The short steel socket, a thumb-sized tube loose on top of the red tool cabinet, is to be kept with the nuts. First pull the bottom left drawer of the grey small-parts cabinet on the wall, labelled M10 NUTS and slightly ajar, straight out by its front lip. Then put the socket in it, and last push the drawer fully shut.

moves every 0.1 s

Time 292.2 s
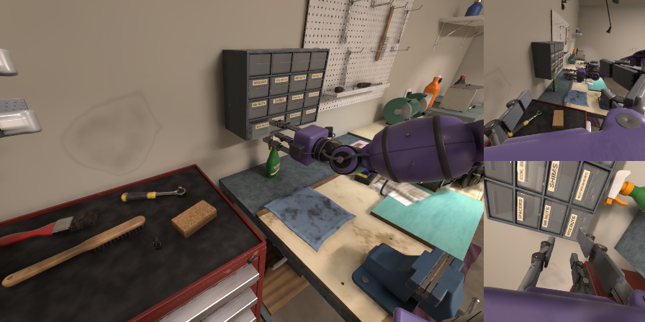C530 R528562405440501580506600502040e615520302 L436515312568507573572474436128e401592244

R503520514498507506500
R502511506499504503500
hold
R500500500
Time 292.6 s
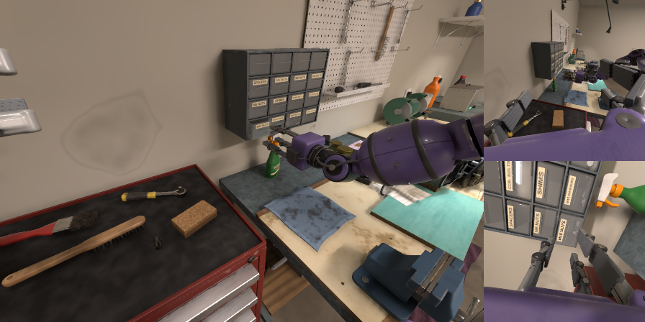C530 R529568409445500583500600500040e611519308 L436515311568507573572474436128e401592245

hold
R499500500500500500497
R498500503
R497501507500500500492
R495502514
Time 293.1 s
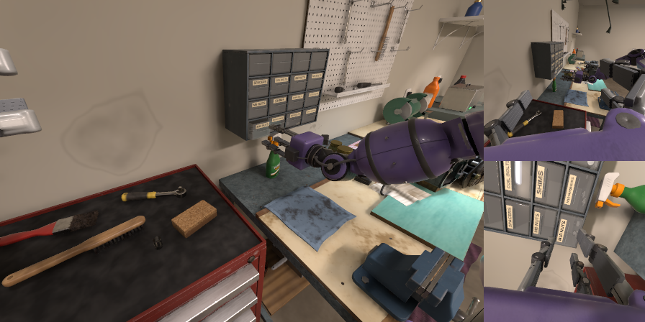C530 R528568411445500583500600500040e609519310 L436515311568507573572474436128e401592245

R493504521500500500488
R491504521
R491502518499501500486
R493500513
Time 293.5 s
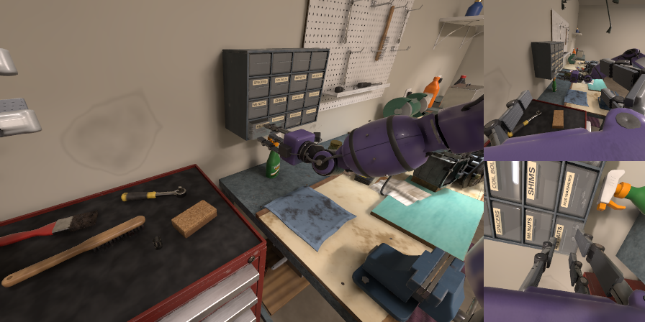C530 R525569418445500583500600500034e603519316 L436515311568507573572473436128e401592244

R495500509
R496500505
hold
hold
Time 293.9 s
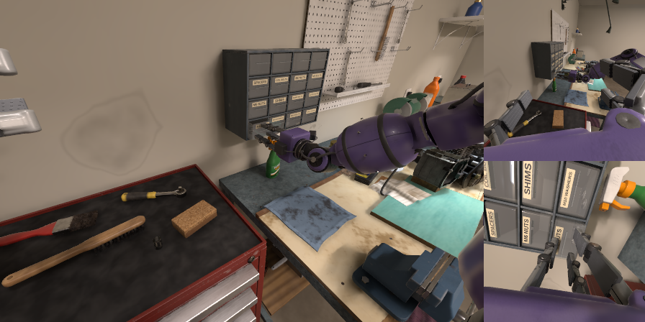C530 R523569422445500584500600500026e601520318 L436515311568507573572474436128e401592245

R500500500500500500474
hold
hold
hold
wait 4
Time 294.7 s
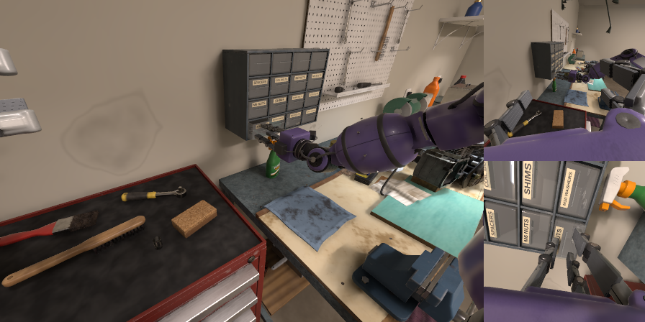C530 R523569422445500584500600500018e601520319 L436515311568507573572474436128e401592245

hold
hold
hold
R502500498
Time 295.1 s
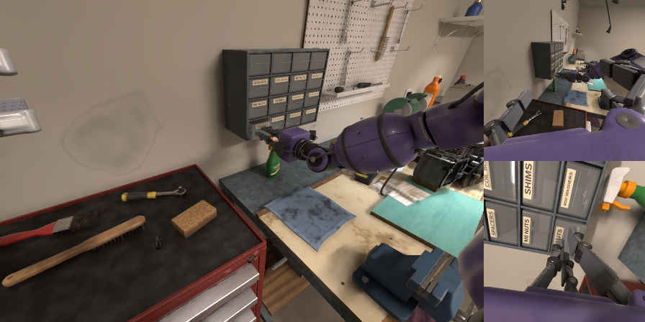C530 R523569422445500584500600500003e601520319 L436515311568507573572474436128e401592245

R504500494
R508500488
R513500481
R516500476
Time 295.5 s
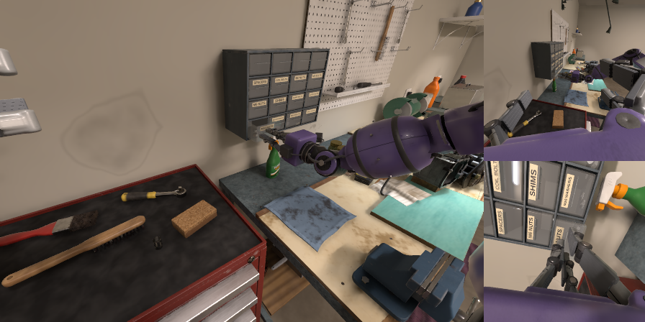C530 R527569416445500584500600500003e605519314 L436515311568507573572474436128e401592245

R518500473
R518500473
R516500475
R512500481
